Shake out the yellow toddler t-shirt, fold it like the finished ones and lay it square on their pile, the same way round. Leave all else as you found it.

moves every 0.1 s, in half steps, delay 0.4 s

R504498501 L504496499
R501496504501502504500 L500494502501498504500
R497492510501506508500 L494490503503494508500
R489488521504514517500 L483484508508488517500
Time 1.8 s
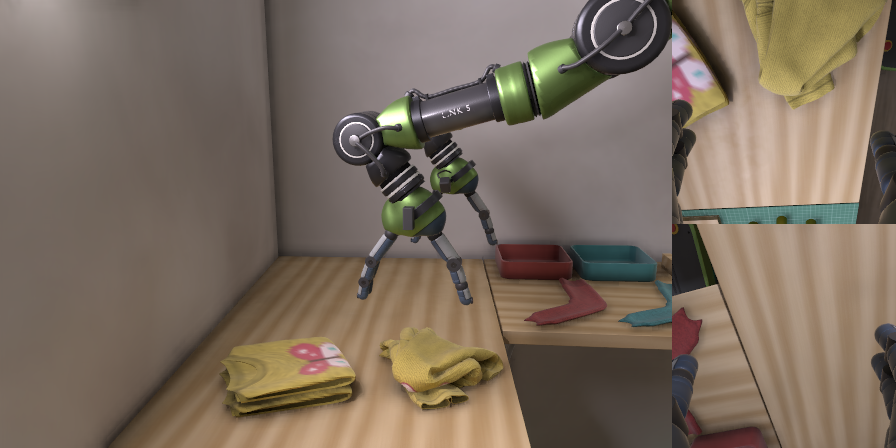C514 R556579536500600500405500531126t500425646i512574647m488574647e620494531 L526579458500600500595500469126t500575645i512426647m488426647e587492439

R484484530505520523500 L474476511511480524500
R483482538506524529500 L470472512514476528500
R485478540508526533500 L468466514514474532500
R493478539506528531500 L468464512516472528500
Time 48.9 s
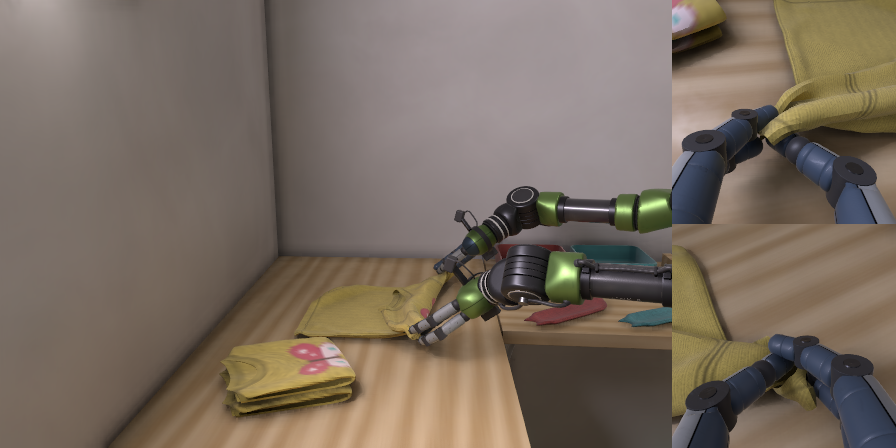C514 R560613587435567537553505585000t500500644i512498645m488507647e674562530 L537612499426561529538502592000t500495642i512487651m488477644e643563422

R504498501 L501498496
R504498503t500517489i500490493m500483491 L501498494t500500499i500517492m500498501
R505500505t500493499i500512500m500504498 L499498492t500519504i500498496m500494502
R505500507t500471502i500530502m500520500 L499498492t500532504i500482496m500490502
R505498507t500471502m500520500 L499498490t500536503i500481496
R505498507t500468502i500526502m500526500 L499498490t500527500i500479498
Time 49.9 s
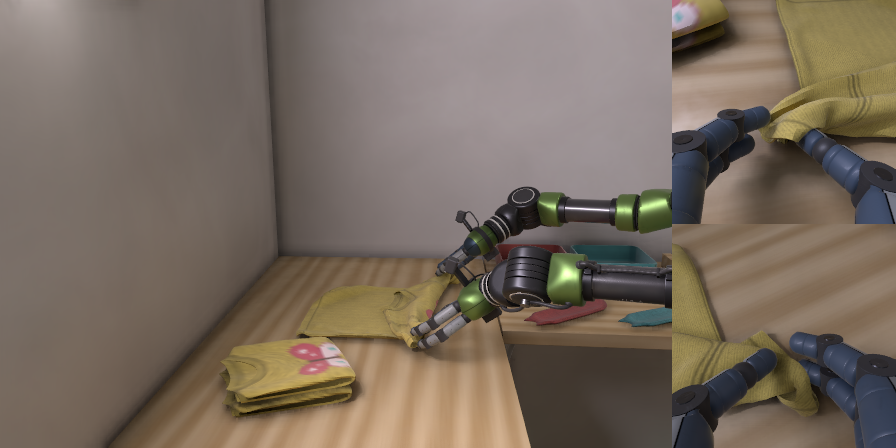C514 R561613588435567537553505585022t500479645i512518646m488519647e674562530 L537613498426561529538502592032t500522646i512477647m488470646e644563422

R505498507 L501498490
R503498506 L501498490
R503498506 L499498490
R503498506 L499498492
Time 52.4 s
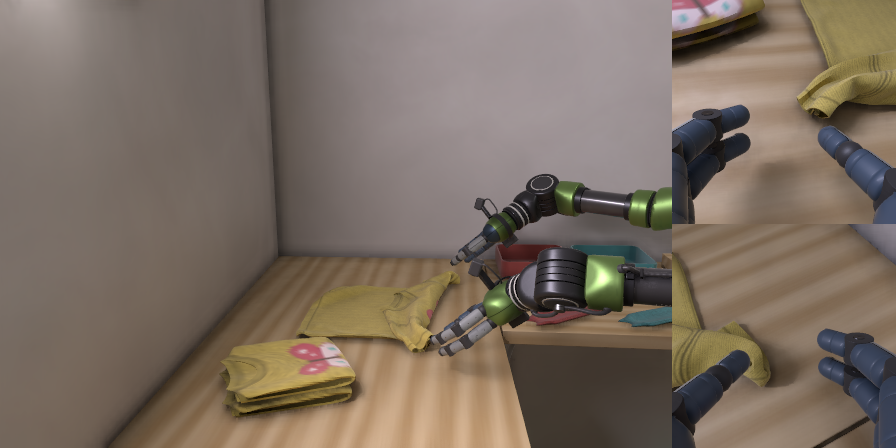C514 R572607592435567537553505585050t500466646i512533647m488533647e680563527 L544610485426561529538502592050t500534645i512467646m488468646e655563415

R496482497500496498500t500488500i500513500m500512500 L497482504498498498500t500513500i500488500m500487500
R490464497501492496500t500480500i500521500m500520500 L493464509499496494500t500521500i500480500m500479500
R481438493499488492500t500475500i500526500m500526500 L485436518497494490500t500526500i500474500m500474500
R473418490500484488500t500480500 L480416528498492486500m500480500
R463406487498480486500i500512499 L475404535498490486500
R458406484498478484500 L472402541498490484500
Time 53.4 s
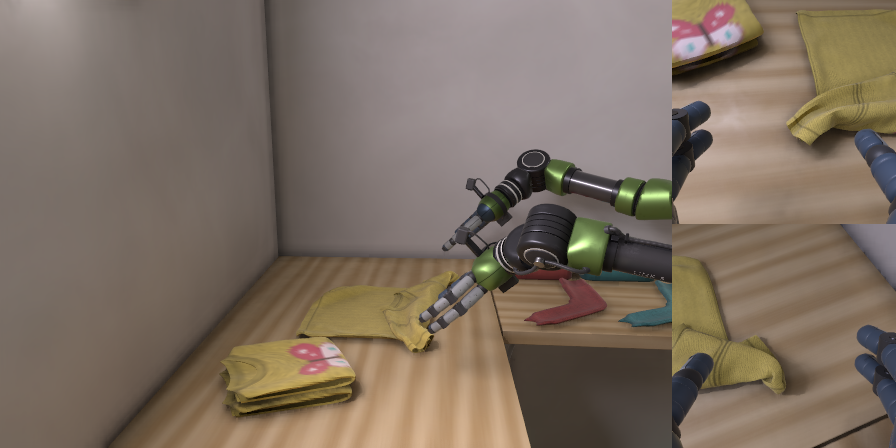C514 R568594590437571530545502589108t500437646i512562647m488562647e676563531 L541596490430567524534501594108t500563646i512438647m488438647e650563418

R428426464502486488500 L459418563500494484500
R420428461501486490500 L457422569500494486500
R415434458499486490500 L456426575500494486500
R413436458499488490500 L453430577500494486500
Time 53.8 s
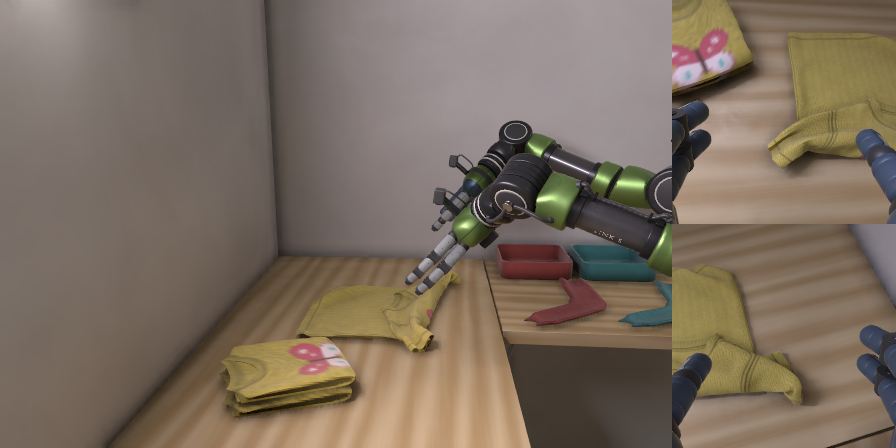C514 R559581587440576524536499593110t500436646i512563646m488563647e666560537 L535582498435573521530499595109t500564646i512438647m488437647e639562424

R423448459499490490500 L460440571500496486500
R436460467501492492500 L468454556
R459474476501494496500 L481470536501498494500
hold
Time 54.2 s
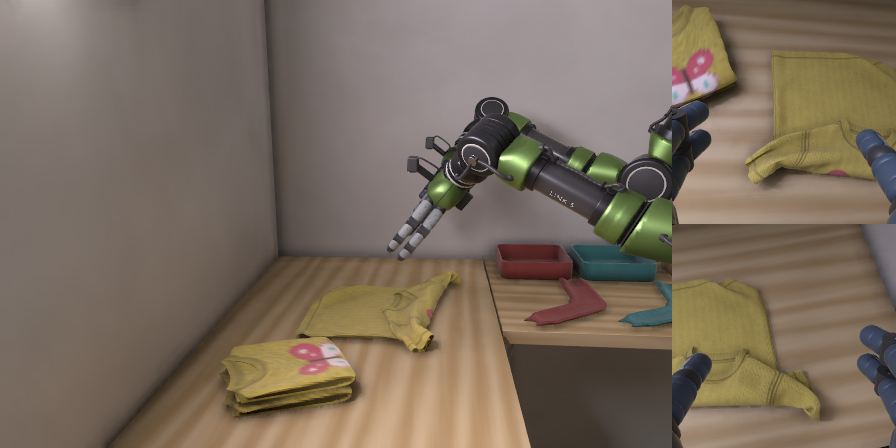C514 R546570581443579520529497596110t500436646i512563646m488563647e654556542 L528571509441578519527497596109t500564646i512438647m488437647e625559434

hold
L500496500
hold
hold
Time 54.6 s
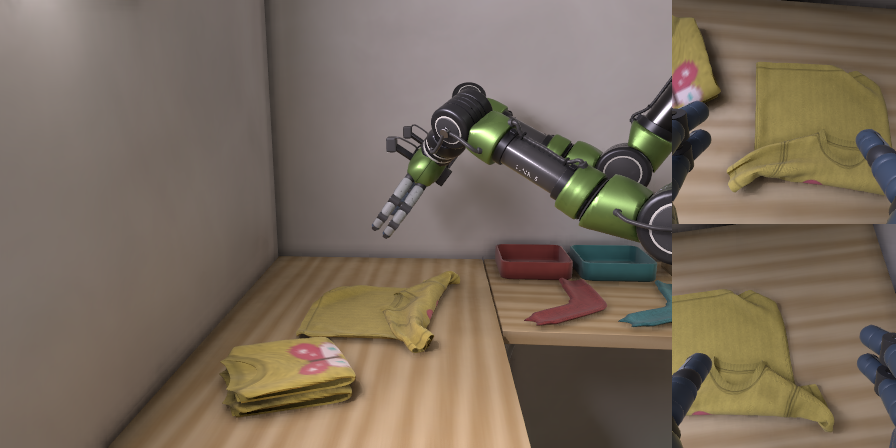C514 R536564576445582518524495597110t500436646i512563646m488563647e643551545 L523564518445582518525495597109t500564646i512438647m488437647e615553443

hold
hold
R502502498 L502502498
R502514498e498516502 L502514498e498516502
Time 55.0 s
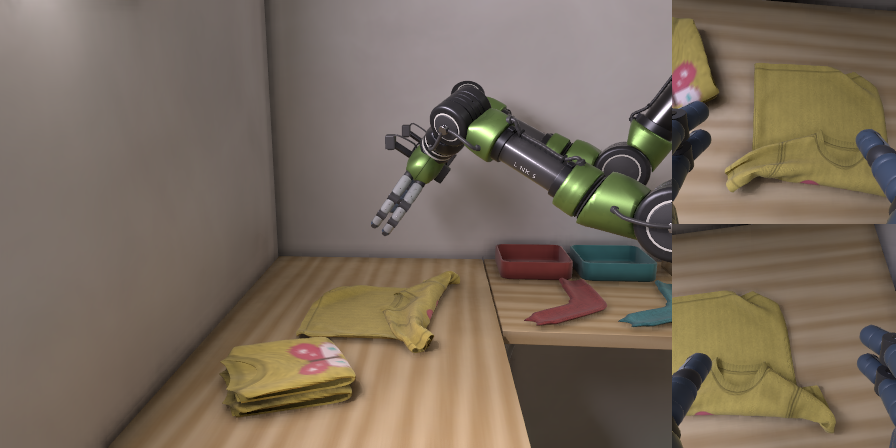C514 R536564576445582517524495597110t500436646i512563646m488563647e642550545 L523564518445582518524495597109t500564646i512438647m488437647e614552444

R502534498e498534502 L502534498e498534502
R502554498e498550500 L502554498e498550500
R502564498e500556500 L502564498e500556500
R500564498e500556500 L502564498e500556500
R502558498e498556500 L502558498e498556500
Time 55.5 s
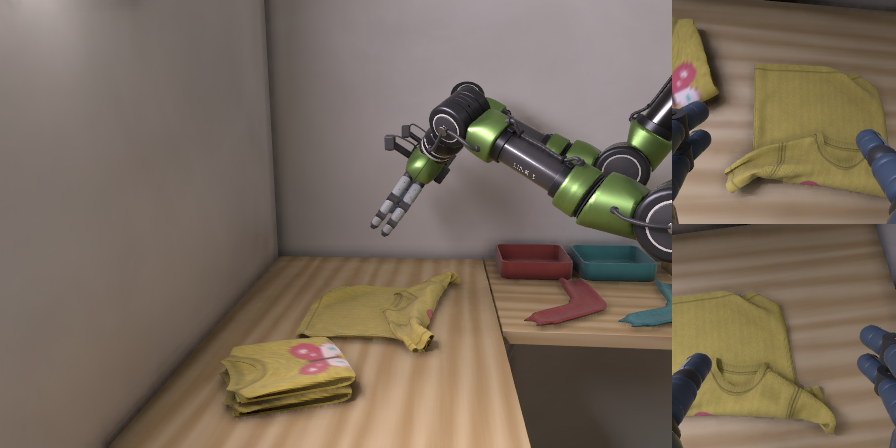C514 R536565576445582518524495597110t500436646i512563646m488563647e642550545 L523564518445582518524495597109t500564646i512438647m488437647e614552444

R502550498e496554501 L502552498e496554501
R502538498e494552503 L502540498e494552503
R502522498
hold
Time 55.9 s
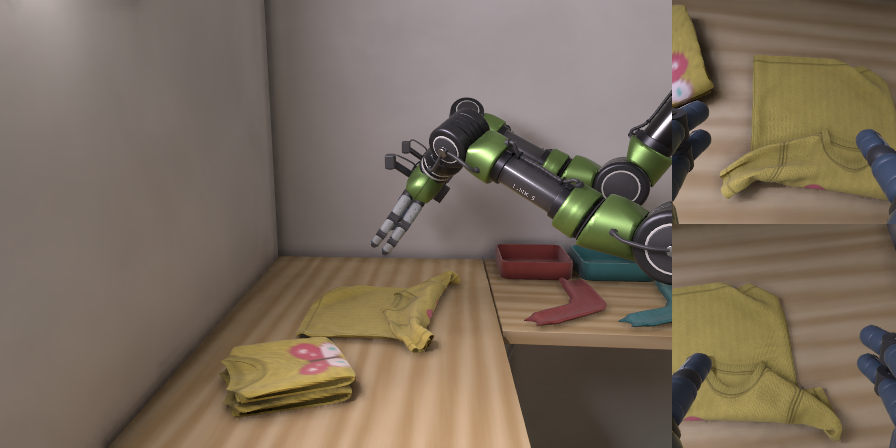C514 R536574576445582517524495597110t500436646i512563646m488563647e642559545 L523574518445582518524495597109t500564646i512438647m488437647e614561444

hold
hold
R506506497498502498500i500498500m500499500 L504506499501498496500t500499500i500502500m500501500
R512514498497506494500t500509500i500490500m500490500 L504514501499498494500t500490500i500510500m500510500
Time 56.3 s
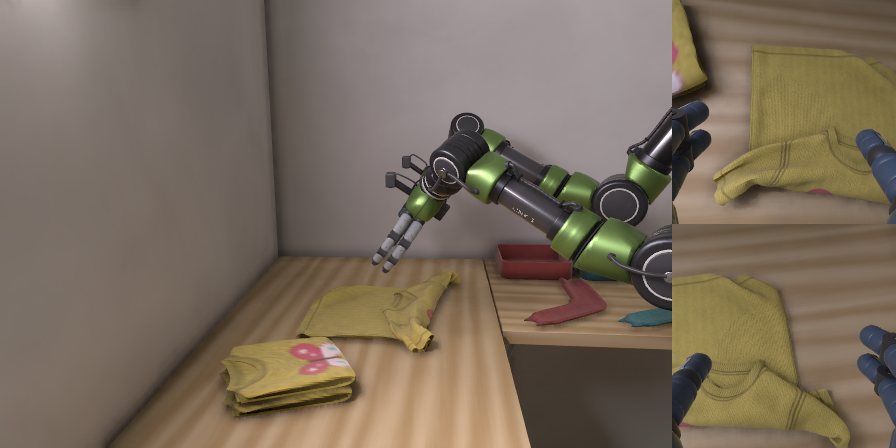C514 R536581576445582518524495597110t500436646i512563646m488563647e642568545 L523581518445582518524495597109t500564646i512438647m488437647e614570444

R522526499493510489500t500511500i500488500m500488500 L507526505498496488500t500488500i500512500m500512500
R528534502492514485500t500510499i500488500m500489500 L509534507496494485500t500488500i500512500m500511500
R532540502490518485500t500510499i500488500m500489500 L511538508494494481500t500489500i500512500m500511500
R532540502490518483500t500511500i500488500m500488500 L511540506494494481500t500488500i500512500m500512500
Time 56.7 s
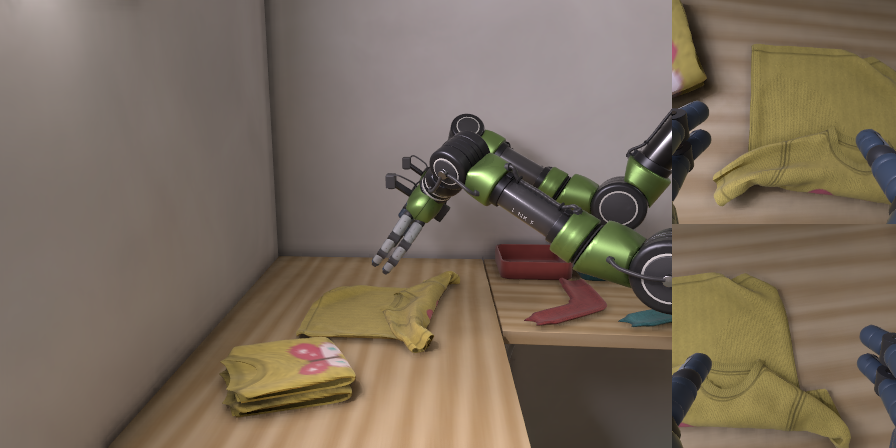C514 R537582575446582517525496597109t500436646i512562646m488562647e642568545 L523581518446582518524495597108t500563646i512438647m488438647e614570444

R532540500488520482500t500512500i500488500m500488500 L509540505495492479500t500488500i500512500m500512500
R530540500488518482500t500512500i500488500m500488500 L509540505495492479500t500488500i500512500m500512500
R528540500488518482500t500512500i500489500m500488500 L507540505494492481500t500493500i500506500m500507500
R526538501490518483500t500506500i500495500m500495500 L507538505494494481500t500492498i500506499m500506499
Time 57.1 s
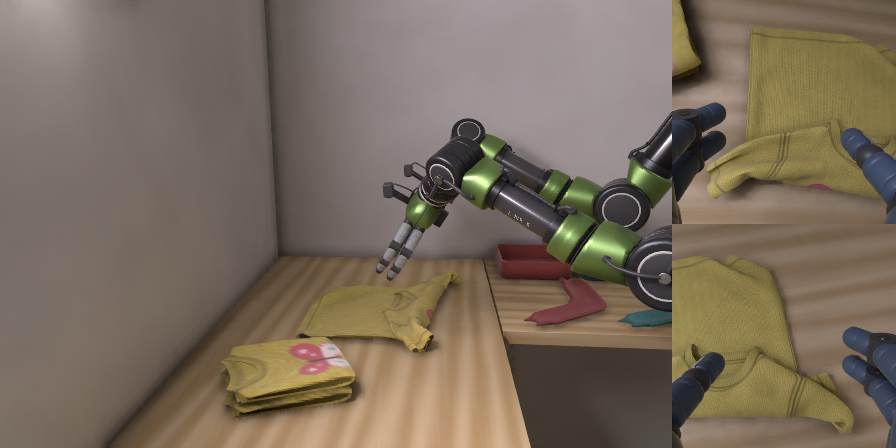C514 R541587576453587518532498595082t500449645i512547646m488548647e644569544 L524587519452587514521495598079t500549646i512453647m488452647e612568446

R524538501490518483500t500505500i500496500m500495500 L508538503494494481500t500497500i500503500m500503500
R520536501490520483500t500503500i500497500 L508536503495494479500t500493499i500506499m500506499
R518536498488520482500t500511498i500491499m500491499 L506536503495492479500t500482496i500514498m500514498
R516536498488520482500t500503499i500498499m500497499 L506536503495492479500t500496500i500503500m500503500
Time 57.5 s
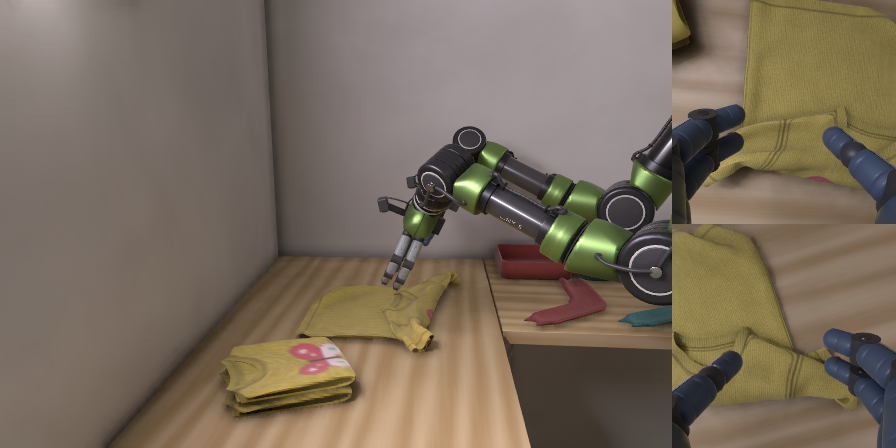C514 R545594576464592516541500591054t500463646i512534647m488534647e645570544 L526594520461592510516496599055t500536646i512465647m488464647e610567448

R512534500488518482500t500500501i500501500m500501500 L504536503494492481500t500504501i500498501m500499501
R508534499490518483500t500496501m500503501 L504534501494494481500
R506534499490516485500 L502534500494494481500
R504534499492514485500m500501500 L502532498496494483500
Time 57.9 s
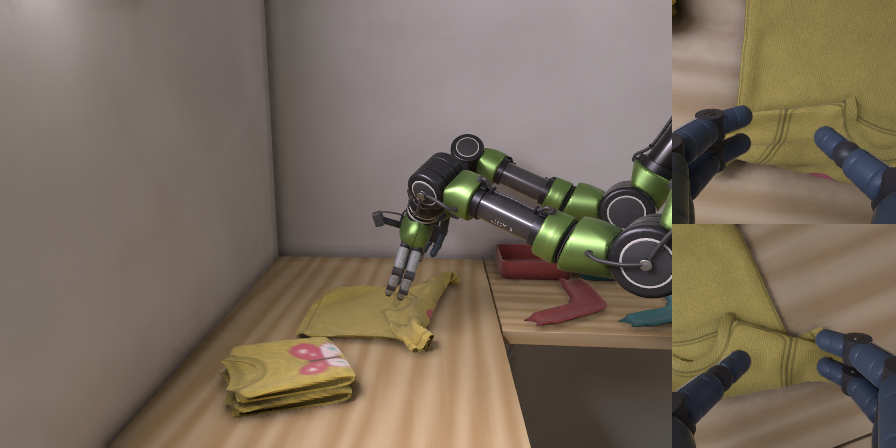C514 R548599577473595514549501587045t500468645i512530646m488531647e645570544 L527599521470595506513497599041t500528644i512471646m488470646e608565449

R502534498493510489500 L500532498498496488500
R502532498495508491500 L500532498499496490500
R500530498495506493500 L500530498499498492500
R500530500495506493500 L500530498501498492500
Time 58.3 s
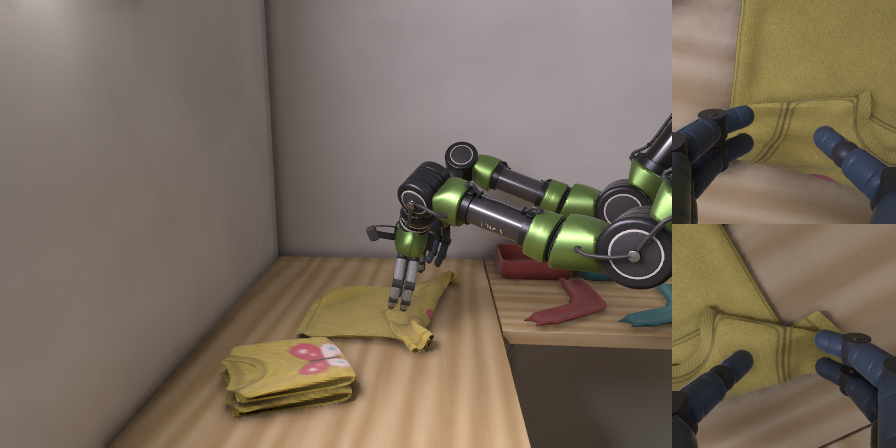C514 R550605577483598510558501582046t500468646i512531646m488531647e644569545 L527605522481598502509499600045t500531645i512470647m488470647e605563451

R500528500495504493500 L500530498501498492500
R502528498495504495500 L500530498501498492500
R502524498497504496500 L500524498499500494500
R500518498 L502518498499500496500
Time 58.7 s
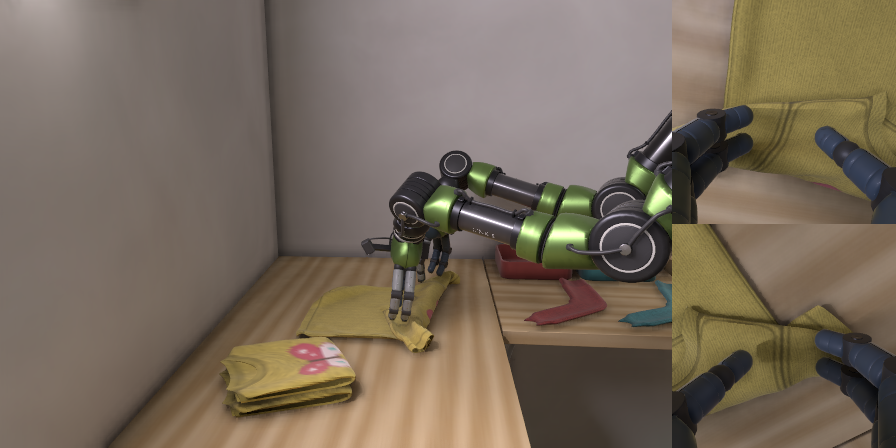C514 R550611576490599508562500579046t500468646i512531646m488531647e643568545 L527610522487599501507500600046t500532645i512469647m488470647e603561452

R500510498498502498500
hold
hold
R502502498
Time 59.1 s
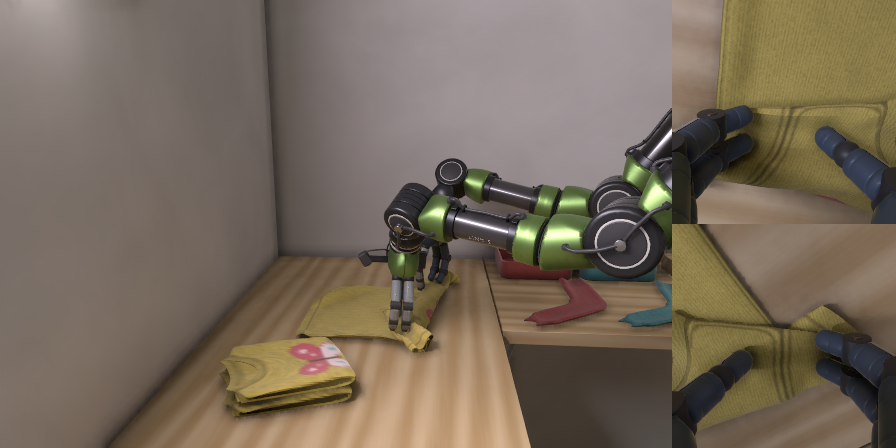C514 R550616577493600505564501577046t500468646i512531646m488531647e641567546 L527615521491600501506500600046t500532645i512469647m488470647e601559453

hold
L500500498m500499500
Rt500504500i500496500m500496500 Lt500496500i500504500m500504500
R501504496t500505500 L500502500t500495500i500505500m500505500
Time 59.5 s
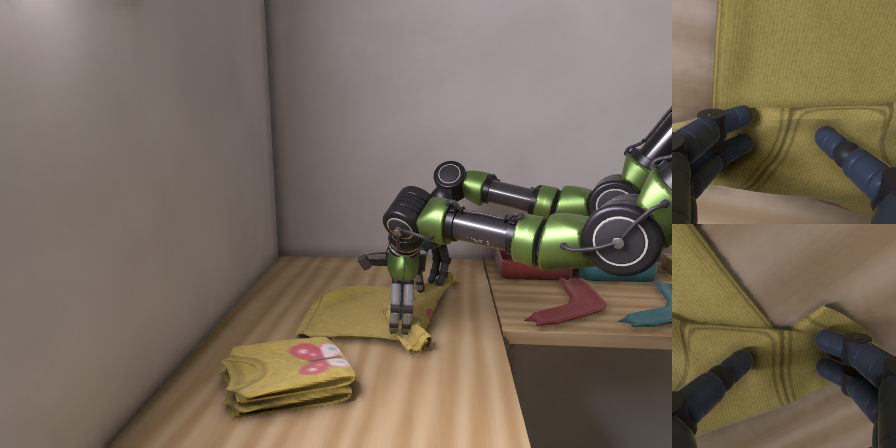C514 R550617577494600504564500577046t500468645i512531646m488531646e641567546 L527616521492600500506500600046t500532645i512469647m488469647e601559453

Rt500505500i500495500m500496500 L502502502i500505500
R499504494t500505500i500495500m500496500 L501502504t500495500i500505500m500505500
R499504494t500505500i500495500m500496500 L501502504t500495500i500505500m500505500
R497504494t500505500i500496500 L501502504i500505500m500505500
Rt500505500i500496500m500496501 L501502504t500495500i500505500m500505500
R499504494t500505500i500496500m500496501 L501502504t500495500i500505500m500505500
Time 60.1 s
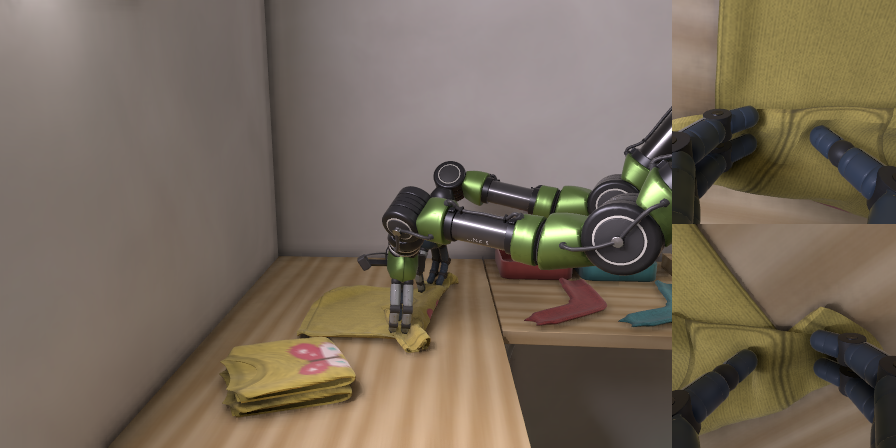C514 R550617576494600504564500577039t500472646i512527646m488529646e641567546 L527617522492600500506500600037t500528645i512474647m488473647e601559453

R499504494t500505500i500496501 L501502504t500495500i500505500m500505500
R497504494t500506500i500496500m500495500 L501502504t500495500i500505500m500505500
Rt500506500i500495500m500495500 L501502504t500495500i500505500m500505500
R497504494t500506500i500494500m500495500 L501502504t500495500i500505500m500505500
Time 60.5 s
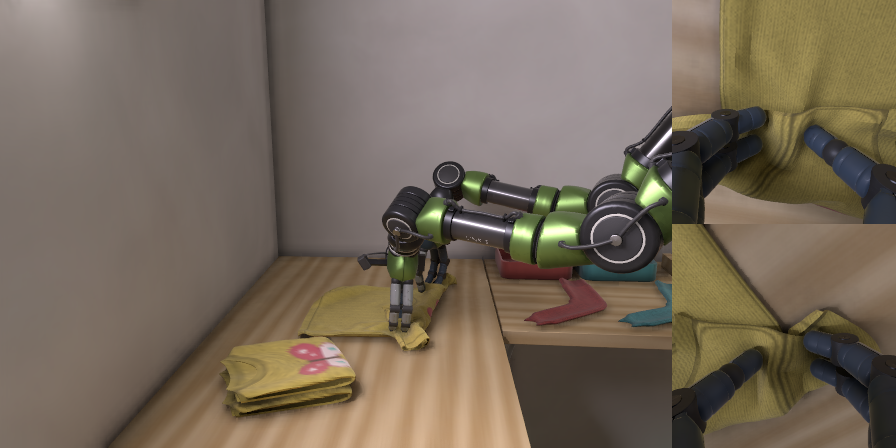C514 R549617576494600504564500577031t500476646i512522646m488526646e640567546 L527617523492600500506500600028t500523645i512479647m488477646e600558454

Rt500506499m500495500 L501502504t500494500i500505500m500505500
R499504494t500507499i500495500m500496500 L501502504t500494500i500505500m500505500
R499504494i500494499m500496500 L501502504t500494500i500506500m500505500
R499504494t500506500i500494500m500496501 L501502504t500493499i500506499m500505500
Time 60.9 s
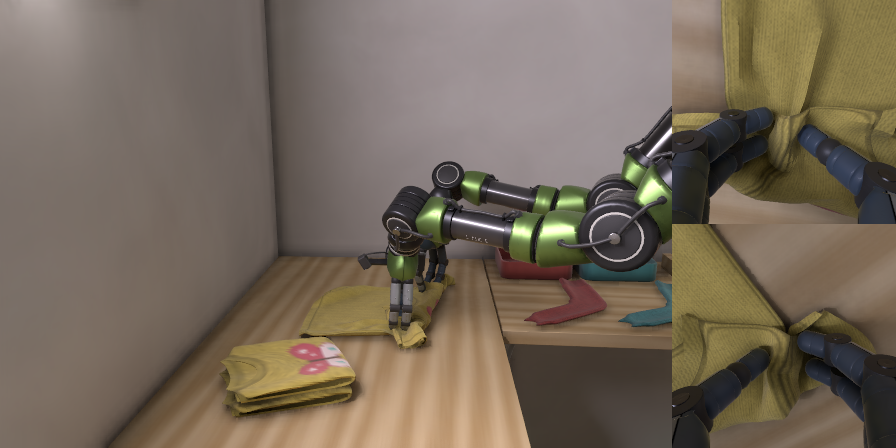C514 R549617575494600504564500577021t500482646i512517647m488522646e640566546 L527617524492600500506500600017t500518646i512485647m488482646e600558455

R499504494t500505500i500494500 L501502504t500493499i500506499m500505500
Rt500506500i500495500m500496501 Lt500493499i500506500m500506500
Rt500504499i500494499m500495500 Lt500498500i500506500m500506500
Rt500502499i500493499m500494500 Lt500499499i500507499m500507499
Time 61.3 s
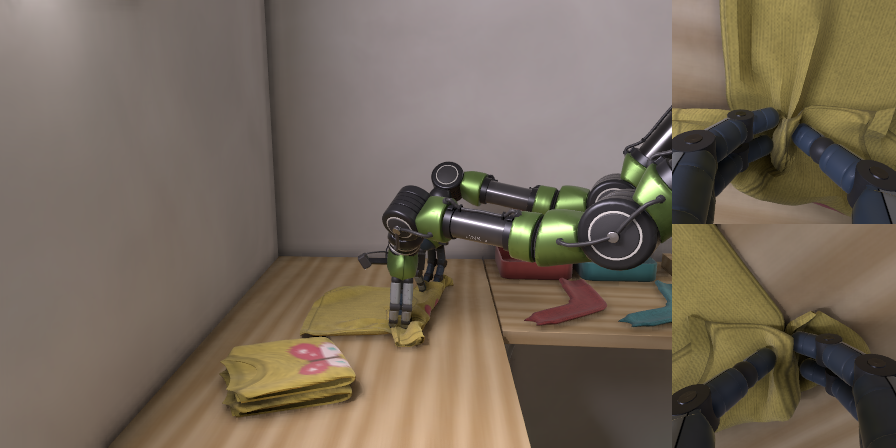C514 R548617574494600504564501577012t500486646i512512647m488518646e640566546 L527617524492600500506500600010t500514646i512489647m488486647e600557455

Rt500501499i500493499m500494500 Li500508499m500507499
Ri500493499m500494500 Li500508499m500507499
Ri500493499m500494500 Li500504499m500507499
Rm500494500 Lm500507499
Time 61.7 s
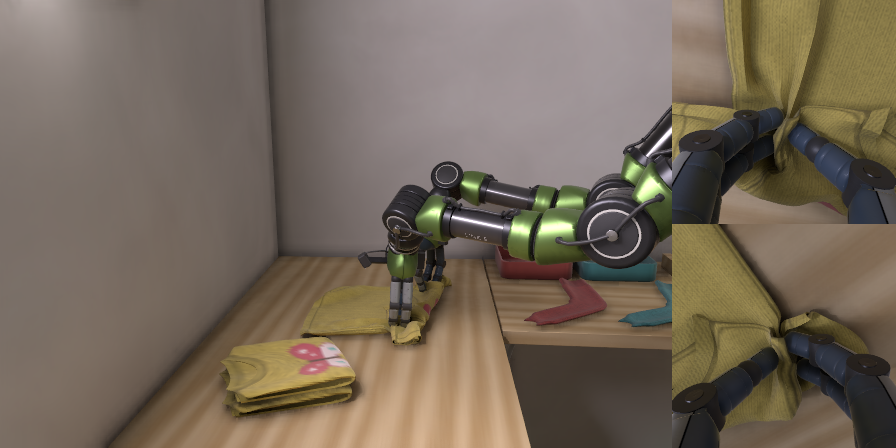C514 R548616574494600504564501577006t500488646i512508647m488514647e639566546 L527616525492600500506500600005t500512647i512492648m488489648e600557455

Ri500496498m500493499 Li500505498m500505499
R501506496t500504499i500495498m500497499 Lt500486494i500513494m500510495
Rt500515493i500487494m500490495 Lt500475487i500521489m500518490
Rt500522489i500481491m500485493 Lt500469481i500526485m500523486
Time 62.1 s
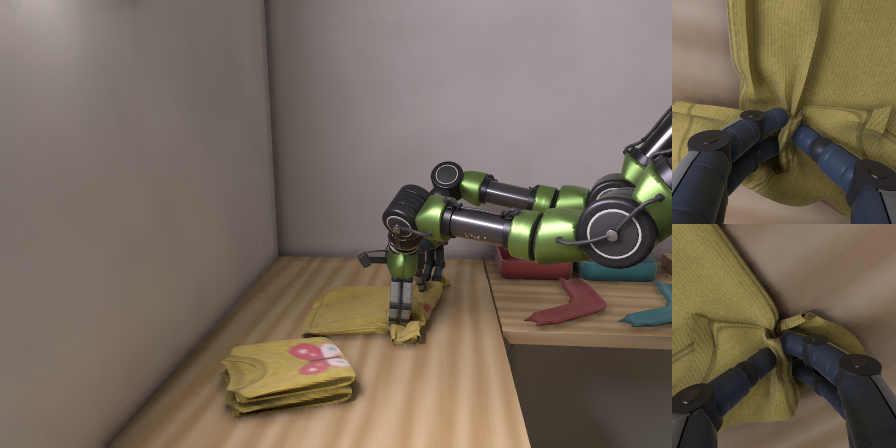C514 R548616574494600504564500577004t500486647i512505648m488511647e639566546 L527616525492600500506500600003t500514647i512495648m488493648e600557455

R502506498t500515492i500489494m500491495 L501502496t500477487i500517490m500514491
R504504501t500497498i500508498m500508499 L501502494t500498496i500495497m500494498
R506504501t500482500i500524499m500521501 L501502492t500516500i500476500m500477501
Rt500479501i500526499m500524501 L501502492t500520501i500474500m500475501
R506502501t500479501i500526499m500524501 L501500492t500522501i500472500m500473501
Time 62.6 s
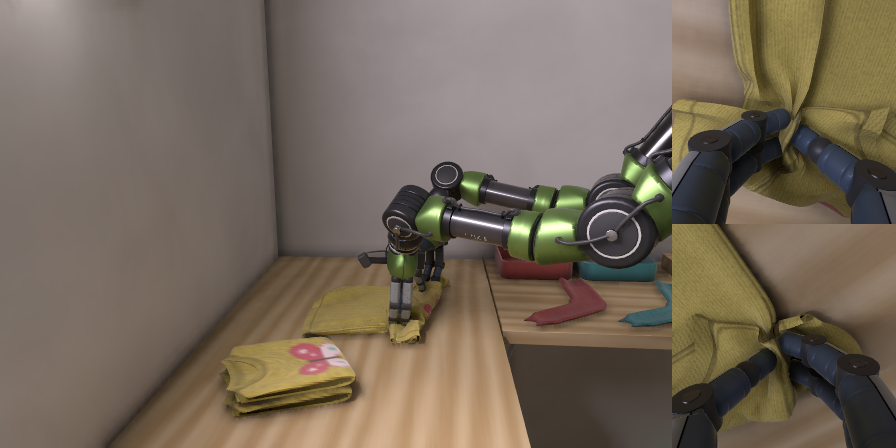C514 R548617574494600504564501577001t500488646i512504648m488507646e639566546 L527616525492600500506500600000t500512646i512496647m488496646e600557456

R506502503t500484501i500519499m500520501 L501500492t500517500i500479499m500479500
R506504503t500489500i500508500m500516501 L499500492t500512500i500485499m500484500
R506502503t500494500m500510501 L499500492t500507500i500496500m500490500
R506502503t500508499i500493500m500496500 L499500492t500491499i500509500m500506500
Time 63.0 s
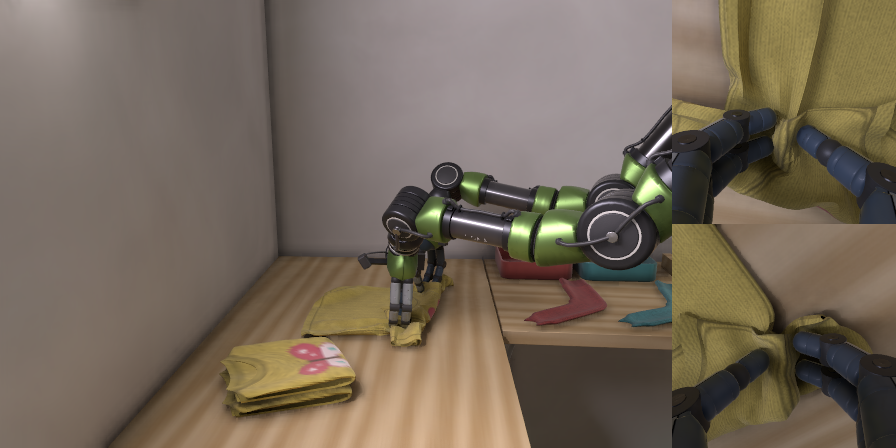C514 R548617574494600504564501577026t500477645i512520647m488519645e640566546 L527617525492600500506500600024t500522645i512481646m488481646e600557455

R508502503t500522496i500484498m500485498 L501500492t500477496i500519498m500518498
R508502503t500532490i500477495m500477495 L501500492t500467490i500526495m500527495
R506502503t500527490i500479494m500478494 Lt500472490i500522494m500524494
R506500503t500514495i500487497m500486497 L501498494t500485495i500514497m500516497
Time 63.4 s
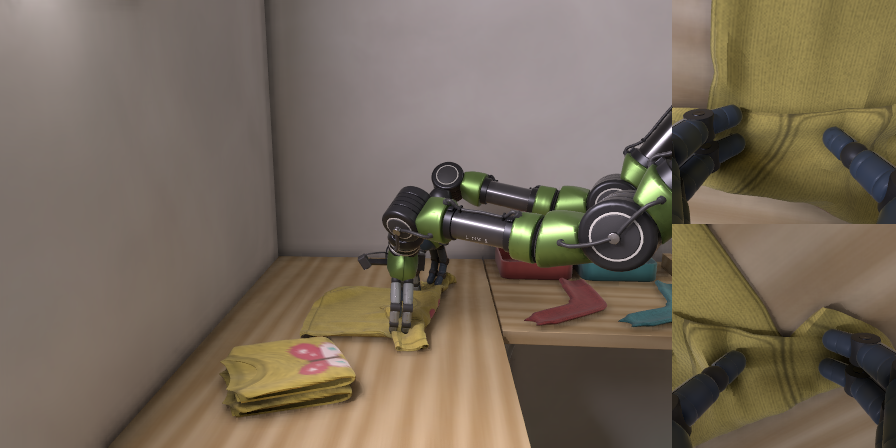C514 R549617575494600504564500577056t500462645i512536646m488534645e640566546 L527617524492600500506500600059t500538645i512461646m488463646e600558455

Rt500501502i500496501m500496501 L501498492t500498502i500505501m500506501
R506498503t500494506i500503504m500502504 Lt500505506i500498503m500499503
R506498503t500493505i500504503m500504503 L501500492t500506505i500497503m500497503
Rt500495504i500504502m500503503
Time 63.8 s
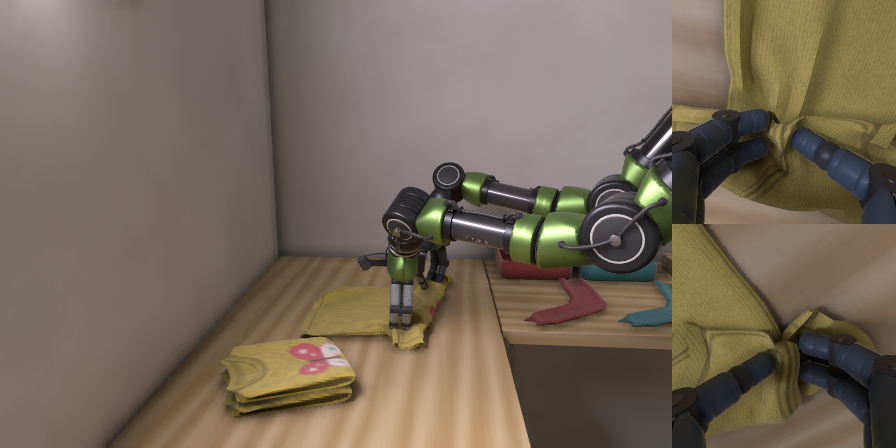C514 R550617576495600504564500577009t500490638i512516642m488515642e640567546 L527617523493600500506500600008t500510638i512485642m488485642e600558454

Rm500503502 L503500494t500503502i500497502m500497502
R502500500t500497502i500502501m500503502 Lt500503502
Ri500502501
Lt500502501m500498501
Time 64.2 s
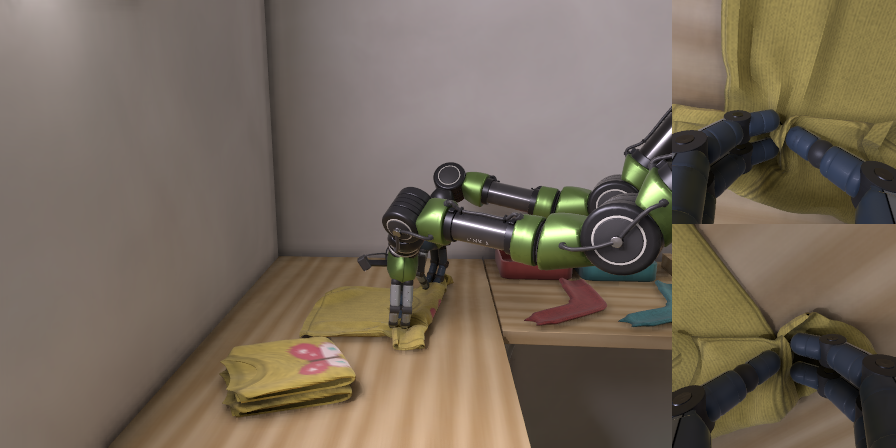C514 R550617576494600504564501577008t500488642i512514644m488512643e641567546 L527617522492600500506500600006t500511642i512488644m488489644e601559453

Li500499501
Rt500498501i500501501m500503502 Lm500498501
Lt500502501i500499501
hold
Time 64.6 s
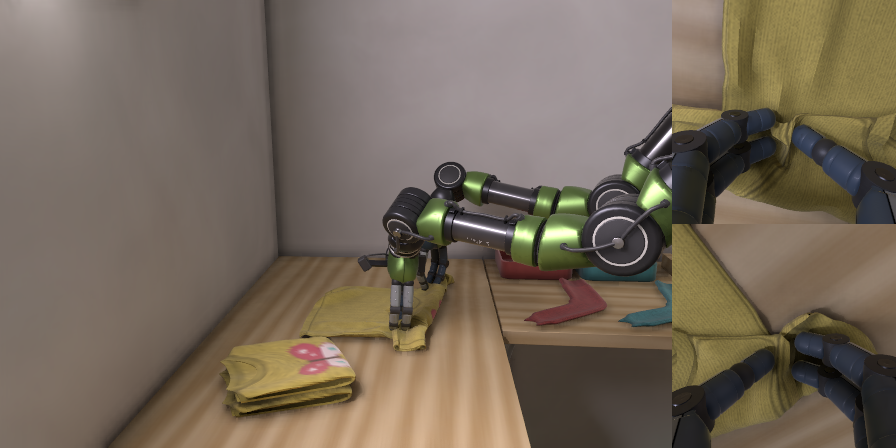C514 R550617577494600504564501577014t500484645i512517646m488513645e641567546 L527617521492600500506500600012t500515644i512485646m488487645e601559453

R500496498 L500494500m500498501
R496490497502498502500 L501488504502500502500
R493480495503498504500 L501478508501500504500
R491468493505496505500 L502468512501502506500
R489460490505496507500 L502458514501502508500
R489456490505496507500t500498500i500501500m500504500 L502456514501502508500t500506500i500494500m500492500
R489460492505496507500t500489500i500509500m500512500 L502460512501502508500t500515500i500485500m500484500
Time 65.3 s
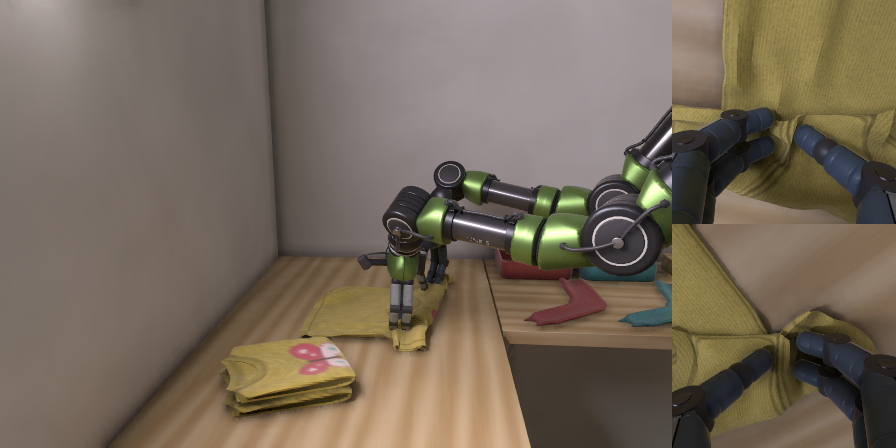C514 R550616577494600504564501577016t500483645i512518646m488514646e641567546 L527616522492600500506500600014t500516645i512484646m488486646e601559453

R491468495t500486500i500513500m500515500 L503468510
R493478495 L503478506t500510500m500489500
L502488502500500502500
Rm500503500
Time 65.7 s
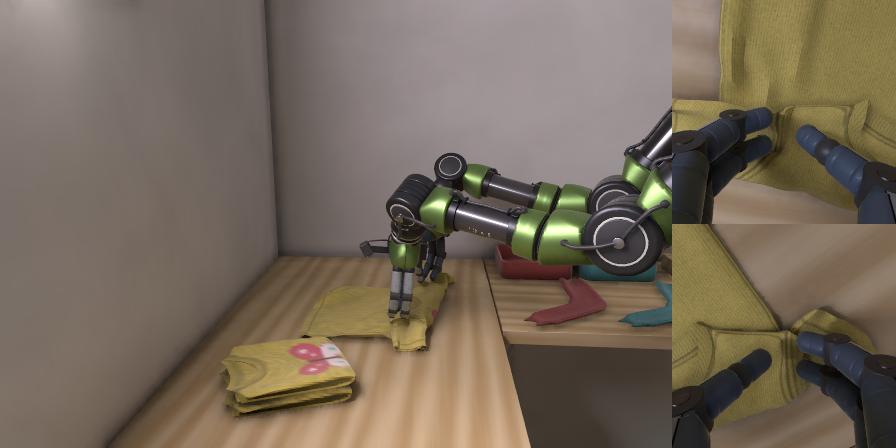C514 R548611576490599507562501578019t500481645i512518646m488517646e641567546 L527610524488599501507500600020t500519645i512482646m488483646e602559454

hold
hold
R502498498
Rt500497500i500503500m500503500 Lt500503500i500497500m500497500
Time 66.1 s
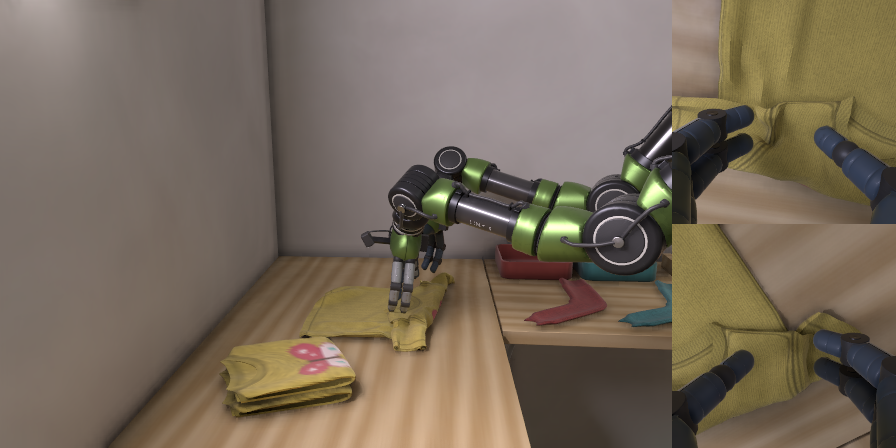C514 R547607575489599508562500579044t500469645i512530647m488530647e640567546 L527607526486599501507500600045t500532645i512470647m488469646e602559455

R500490498502498502500t500489500i500511500m500511500 L510488489500498500500t500511500i500489500m500489500
R497478496503496504500t500488500i500512500m500512500 L521476481500496500500t500519500i500481500m500481500
R491462495505492507500 L539458465500492500500t500524500i500475500m500476500
R485448492507488509500 L557444451500486500500
R483440492507486511500 L570442441500484500500
R481440491507484511500 L575446435500482500500t500504500
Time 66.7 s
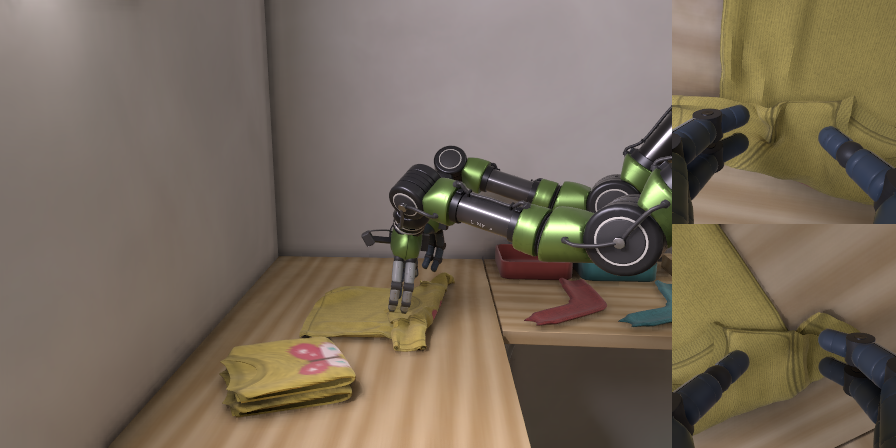C514 R546607575489599508561501579056t500463645i512536647m488536647e640567546 L528606525486599501507500600057t500537645i512464647m488464646e602559454

R481444491507486511500 L577462434500482500500i500499500
R481450491507486509500 L580478432500482500500
R481454491507488509500 L582490430500482500500
R481456491505488509500 L582496426500484500500
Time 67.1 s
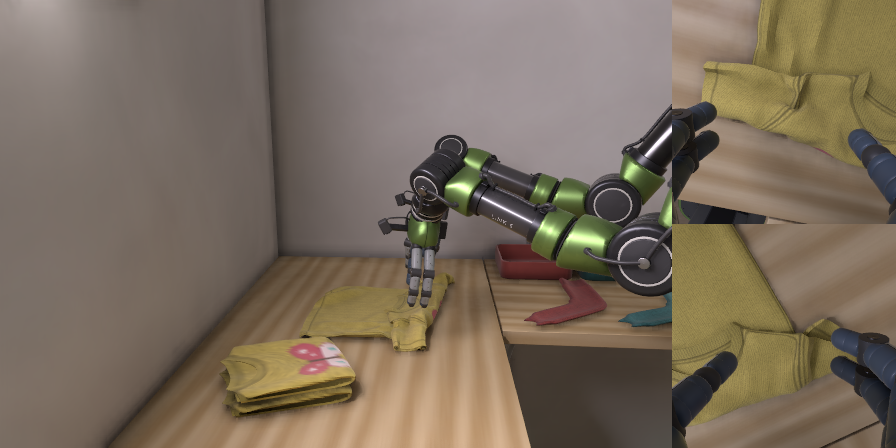C514 R544598574482598511555501583069t500456645i512543647m488542647e638566546 L538598517486599500499500600099t500558645i512442647m488443646e611567448

R481458491505490509500 L582498426498484498500
R481460491505490509500 L584500427498484498500
R481464491505490509500 L586502427498484498500
R481466493505490509500 L587502425500484500500
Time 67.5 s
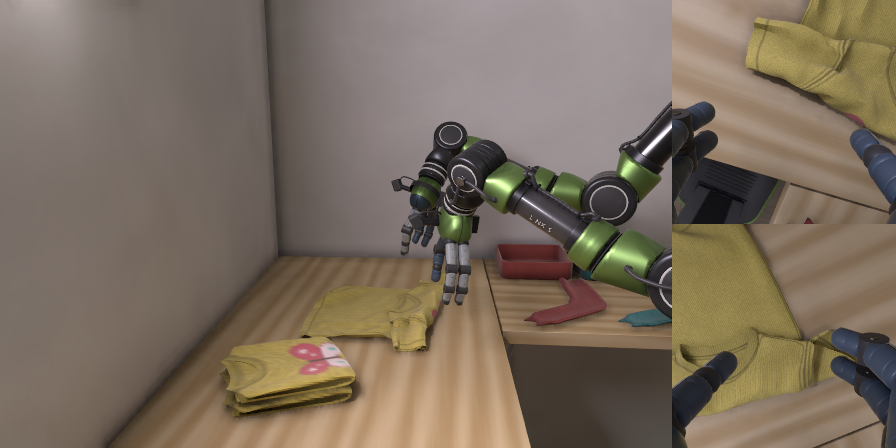C514 R541592573477597513550501587069t500456645i512543646m488543647e637565546 L548595508485599499490499600100t500559646i512442647m488443646e619573442

R481470493505490509500 L587504423500484500500
R481474493505490509500 L589504423500484500500
R485480494503492508500 L580504432498486500500
R489486494503494506500 L566504442498488500500
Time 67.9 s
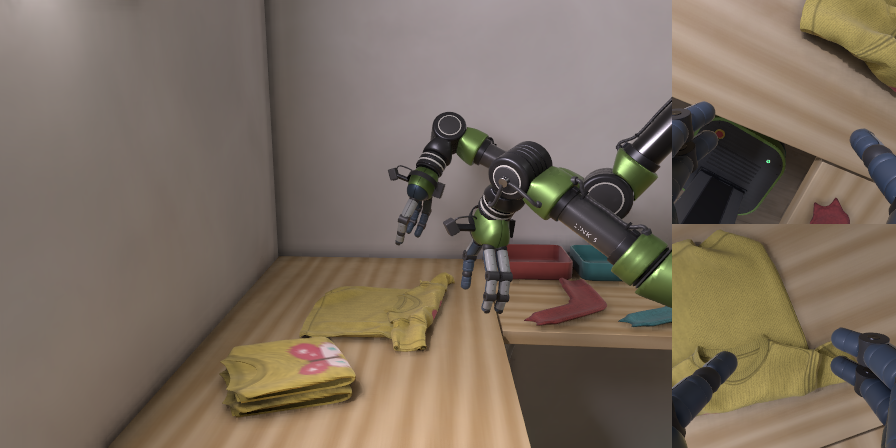C514 R537585572471595514544500590069t500456645i512543646m488543647e634563546 L563595495486599498481499598100t500559646i512442647m488443646e635579430

R492490497501496504500 L543502461
hold
L511500491
L504500497
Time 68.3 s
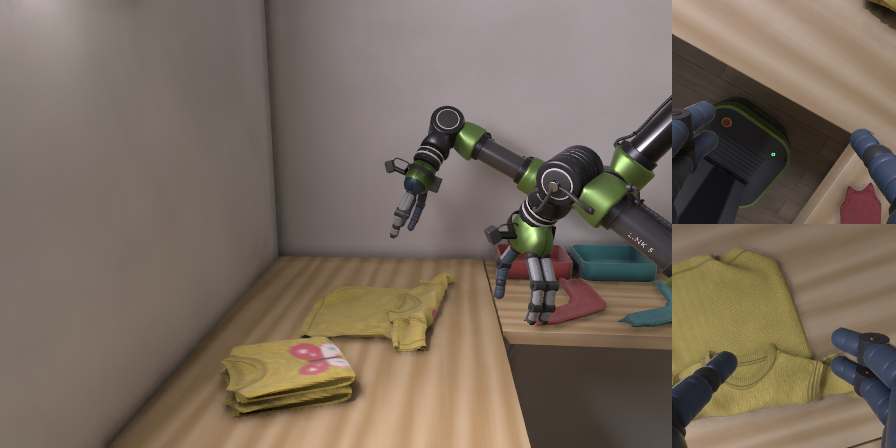C514 R534582571467593514540500592069t500456645i512543646m488543647e633562546 L576596484486599497473499596100t500559646i512442647m488443646e647581420

hold
R502498498
hold
B505502500
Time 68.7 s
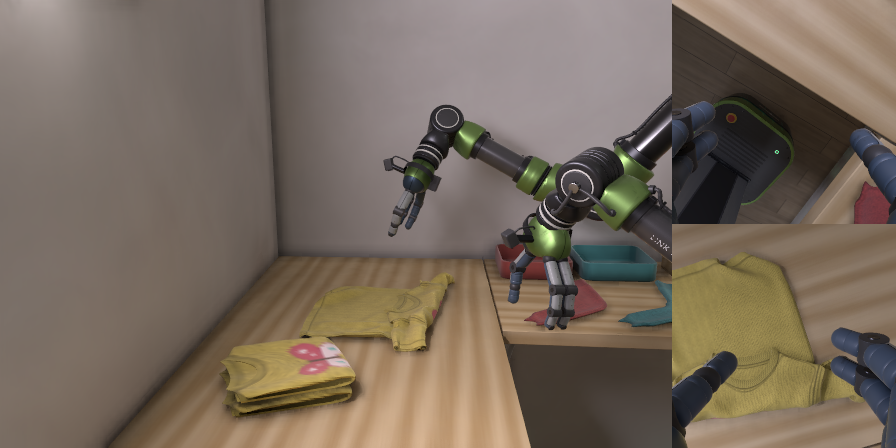C514 R533581571466593514539500592069t500456645i512543646m488543647e632562546 L579596481486599496471500596100t500559646i512442647m488443646e650581417

B515506500
B528510500
B539514500
B546517499
B550519499
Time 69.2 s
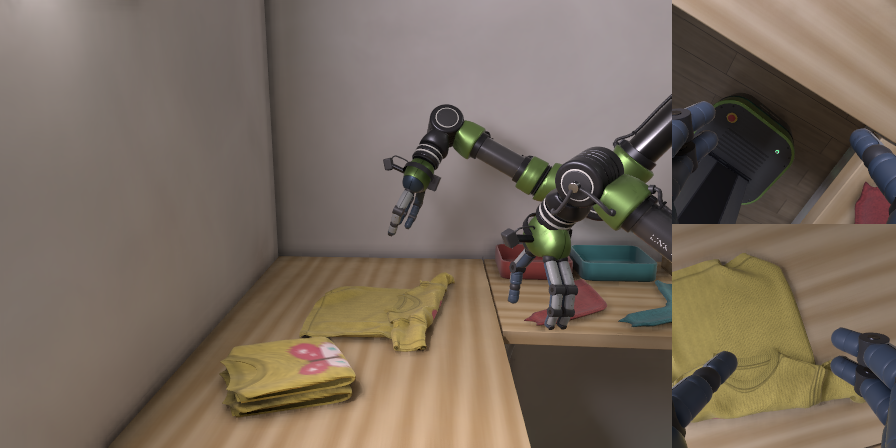C514 R532581571465593514539501592069t500456645i512543646m488543647e632562546 L578596481486599496471500596100t500559646i512442647m488443646e650581417

B550519500
B547517500
B540515500
B530511500
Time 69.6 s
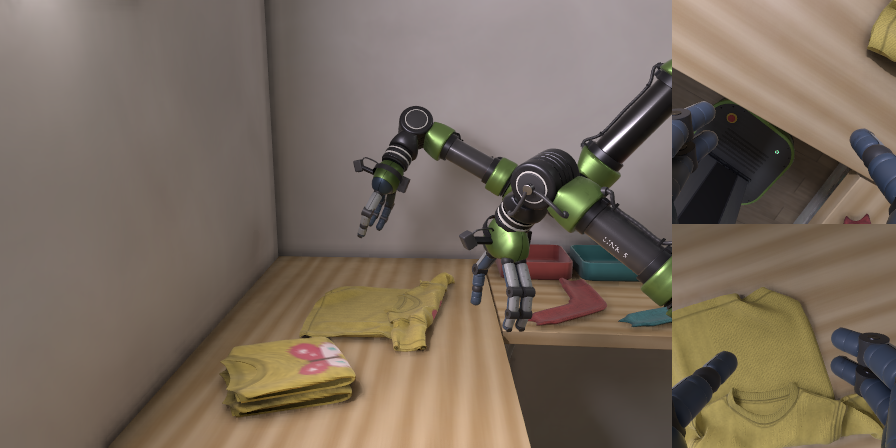C514 R514582571466593514539501592069t500456645i512543646m488543647e616562546 L559596481486599496471500596100t500559646i512442647m488443646e634581417

B517506500
hold
hold
hold
